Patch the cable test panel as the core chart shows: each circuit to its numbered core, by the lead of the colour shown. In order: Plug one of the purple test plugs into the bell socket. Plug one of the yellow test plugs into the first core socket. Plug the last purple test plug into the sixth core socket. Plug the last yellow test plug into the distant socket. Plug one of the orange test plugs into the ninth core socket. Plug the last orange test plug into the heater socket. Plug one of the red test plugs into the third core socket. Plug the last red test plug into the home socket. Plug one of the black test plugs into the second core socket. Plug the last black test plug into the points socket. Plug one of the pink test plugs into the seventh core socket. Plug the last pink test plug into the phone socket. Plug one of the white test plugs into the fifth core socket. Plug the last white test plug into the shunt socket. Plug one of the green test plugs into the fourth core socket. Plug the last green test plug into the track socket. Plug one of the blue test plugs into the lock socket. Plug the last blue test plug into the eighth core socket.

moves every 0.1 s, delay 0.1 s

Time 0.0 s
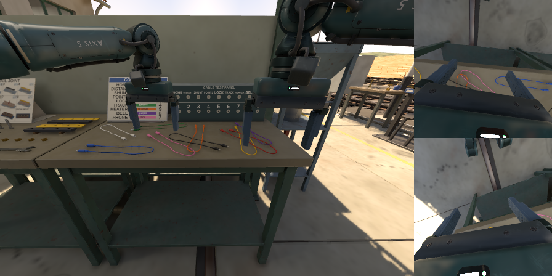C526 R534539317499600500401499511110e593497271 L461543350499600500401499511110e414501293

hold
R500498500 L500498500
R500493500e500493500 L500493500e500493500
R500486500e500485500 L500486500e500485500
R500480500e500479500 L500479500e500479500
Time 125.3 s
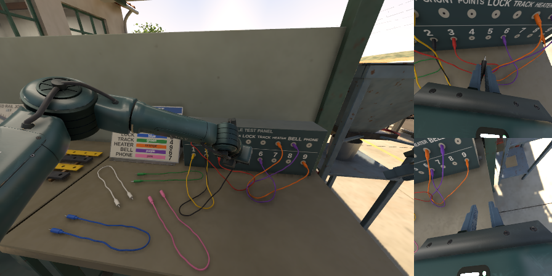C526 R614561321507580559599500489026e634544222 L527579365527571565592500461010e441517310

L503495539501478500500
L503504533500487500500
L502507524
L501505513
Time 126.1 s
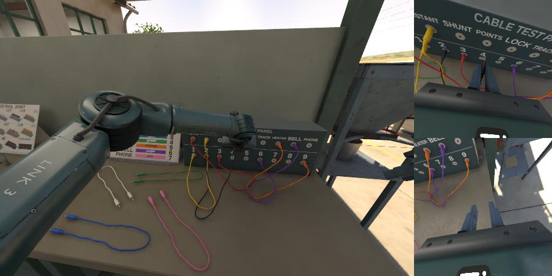C526 R614561321507580559599500489026e634544222 L529578382508570571599500488010e458523310

hold
hold
L500499505
L499498511
L500498514
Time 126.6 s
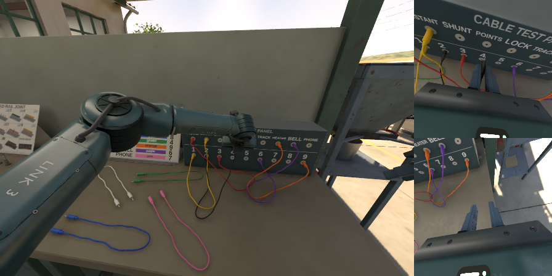C526 R614561321506580559599500489026e634544222 L529578384508570570599500488010e459523311

L501498513
L501499511
L501499508
L501500506
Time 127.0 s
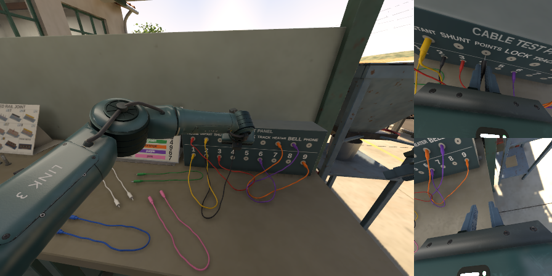C526 R614561321507580559599500489026e634544222 L529578389508571570599500488010e461526311

L501500506
L501500506
L501499505
L500499503
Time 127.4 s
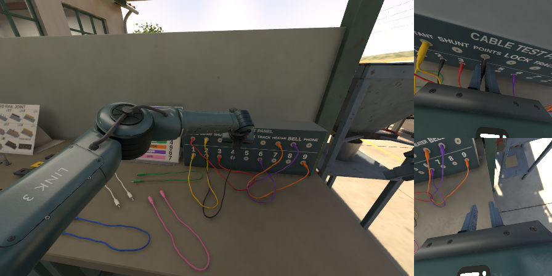C526 R614561321507580559599500489026e634544222 L529578391508571570599501488010e463528311

hold
hold
L501499505
L501499508
L501499510
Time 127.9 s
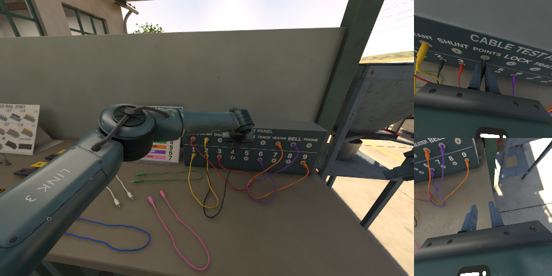C526 R614561321507580559599500489026e634545222 L529578392508571570599501488010e464528311

L501499511
L502499514
L502500515
hold
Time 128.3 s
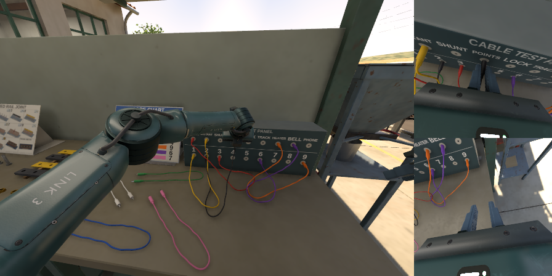C526 R614561321507580560599500489026e635545223 L530577394507572569599501488010e466530311

hold
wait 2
L500501507
R499502503500500500480 L500501504
R486505505500498500500 L500501501
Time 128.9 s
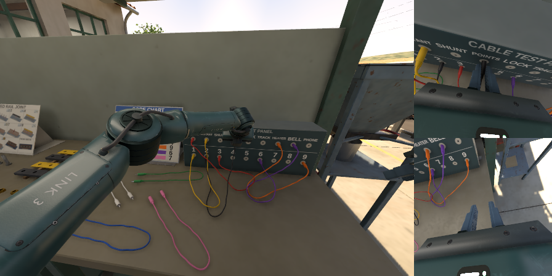C526 R614561321507580560599500489026e635545222 L530577394508572569599501488010e467530311

R471507507500495500500 L500501499502500499515
R455511509500493500500 L500501499
R446512510501492500500 L500500497
R440514511501491500500e496476526 L498491488
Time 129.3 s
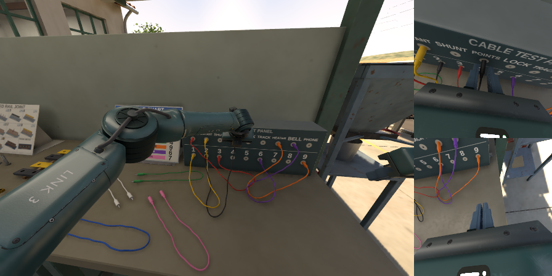C526 R600565323502580560600500496002e634541226 L529578393508571570599500488023e464529311

R439514512501490500500e494473530 L494482477
R438513512501490500500e490471536 L485475466
R438514511501490501500e485473541 L474474461499500500500
R440514512501490501500 L459481466498500500500e450468491
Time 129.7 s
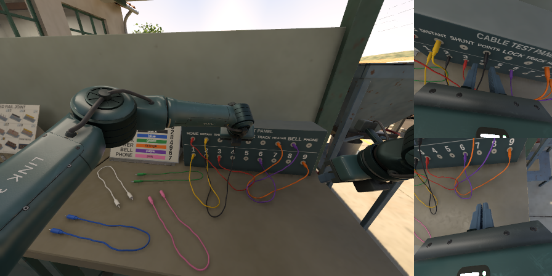C526 R575571328494579561599500510002e631530239 L525570383509570571599500488025e457521310

R440514512501490500500 L448489474497500500500e444476490
R439514512501490500500 L441496480e441485489
R439514512501490501500 L439498482497500500500e440491486
R439514512501491501500 L438499482
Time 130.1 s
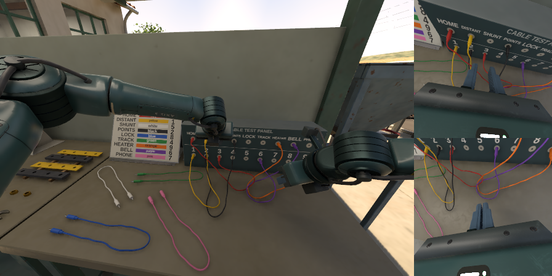C526 R549577333485579560597500524002e622521258 L504565372509572569599499488025e435510306

R440513512501491500500 L439499482497500501500
R439513512501490500500 L439499482497499501500
R440513512501490501500e458500539 L439500483497499501500e446506472
R440514512501491501500e455502536 L439500483497500501500e446509468
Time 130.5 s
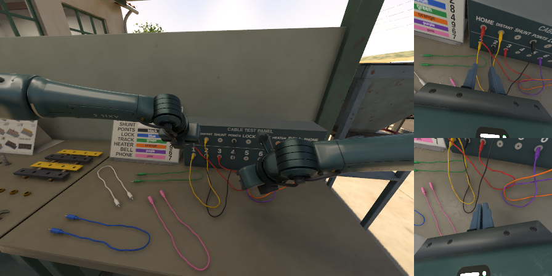C526 R523583337477578558593500537002e606518278 L479564364509574567599499488025e410510297

R441514512501491500500e454506533 L439499483e448515465
R440514512501490500500e454510529 L439499483498500500500e451520462
R440514512501490501500e453512525 L440499483497500500500
R441514512501491501500e453514521 L441498483
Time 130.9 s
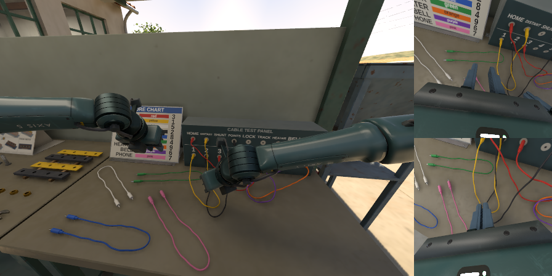C526 R498589342469578554587500550002e586521292 L453564357509576565599499488025e388516283

R441514512501491500500e451516518 L440498482498500501500
R442515512501491500500e452518514 L441499483497500501500
R445517513501491501500e454521511 L442499483
R456521512501493501500e462521507 L448499485498500500500
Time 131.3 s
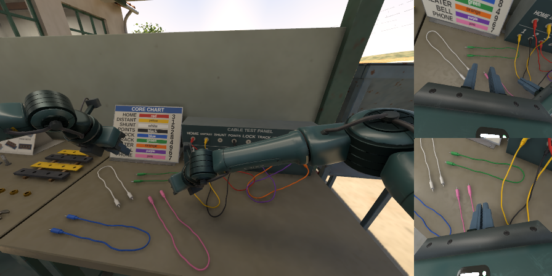C526 R473595346461577550579500561002e565527300 L428563349508578562599499488025e372530265

R470523511501496500524 L456499488498500500500
R484522509500498500500 L467499491
R494517507 L477499494
R500509504 L488499497
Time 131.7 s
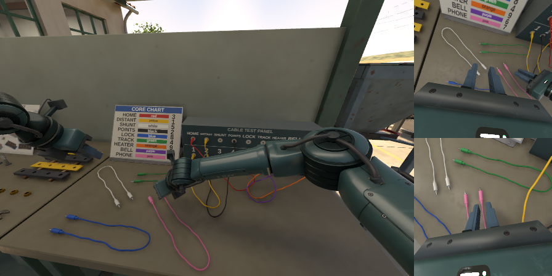C526 R461605350458577548576501565019e552536302 L412563344509579561599499488025e367544253

hold
hold
hold
R495499504501501500500
R489500509501502500500
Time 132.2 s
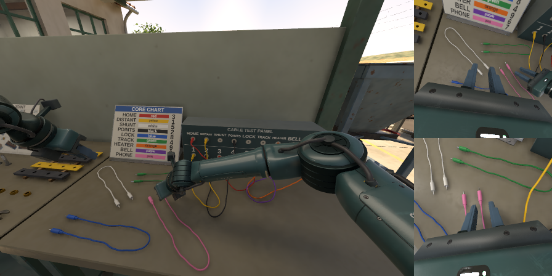C526 R461606351458577548576501565026e551538302 L409563344508579561599499488025e367546252

R485501512501503500500
R484503513500503500500
R487509511500503500500
R491516508
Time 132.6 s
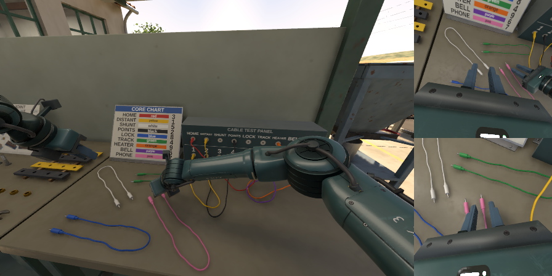C526 R455606355460576550578500562026e544541301 L409563344508579560599499488025e367546252

R496519504501501500500
R499518501
R500514500
R500510500
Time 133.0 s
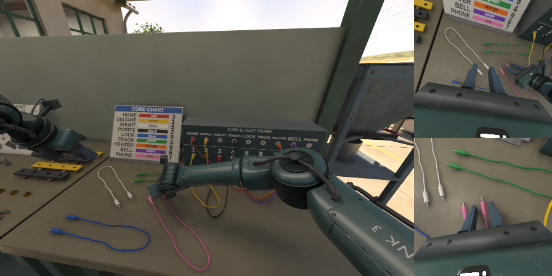C526 R453613357461576551579500561026e540546301 L409563344508579560599499488025e367546252

R500506500
hold
hold
R500501500500500500474
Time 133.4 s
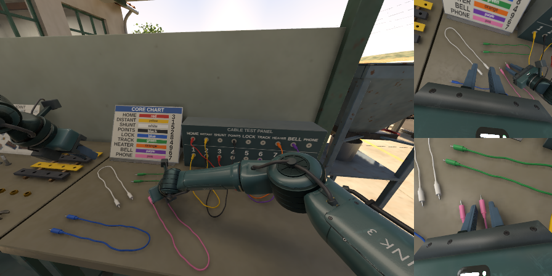C526 R453616357461576552579500561026e539548301 L409563344508579561599499488025e367546252

hold
hold
hold
hold
